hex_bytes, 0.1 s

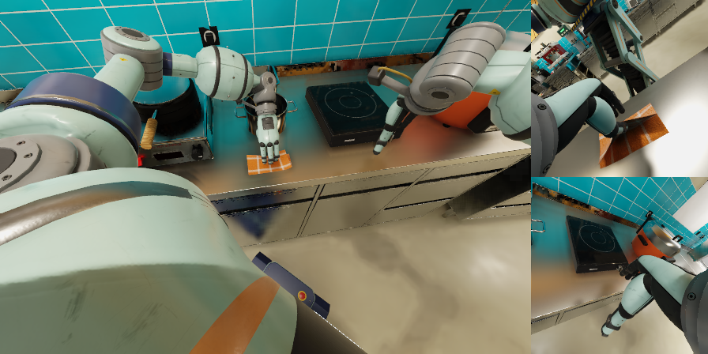R 279 305 330, 0 100 0, 58 0 81, 96, tips 15 -12 123, 21 106 124, 4 106 125, -13 107 122. L -4 482 414, 2 99 -13, -15 13 98, 19, tips 15 -30 124, 21 -64 126, 4 -64 125, -13 -61 122. Camera 1435, -1 82 57, 100 1 0

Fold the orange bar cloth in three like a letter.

800800800800800800000800800800800800800800800800800800800800800800800800800CA7800800800800800800800800800800800800
